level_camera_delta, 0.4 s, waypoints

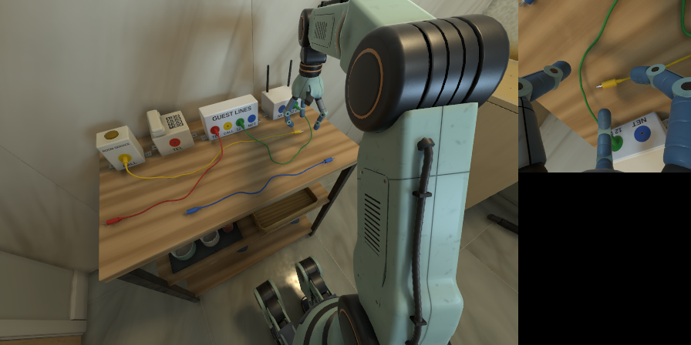R 145 382 530, 3 100 -7, -79 7 61, 70, tips 0 -51 147, 35 20 143, -33 19 140. Base. Camera 460, 0 78 63, 100 0 0

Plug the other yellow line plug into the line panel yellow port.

R496506519505534500469t500517488i485491489m512493492 B500500500
